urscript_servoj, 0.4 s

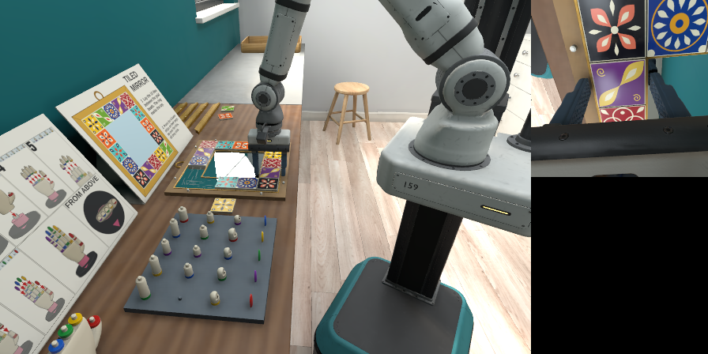R joints 75 40 123 -1 16 -103, 170 -414 27, 0 0 -100, 48 -88 0, 66. Torso joints 505. Base. Camera 822 42 502, -69 -50 -53, -57 82 -3
servoj([1.3098, 0.7054, 2.1509, -0.0122, 0.2869, -1.7971])
rq_move(102)
set_torso([0.505])
set_base([0.000, 0.000, 0.0000])

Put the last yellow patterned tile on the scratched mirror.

servoj([1.2967, 0.6595, 2.1507, -0.0106, 0.3328, -1.7856])
set_base([0.000, 0.000, -0.0006])
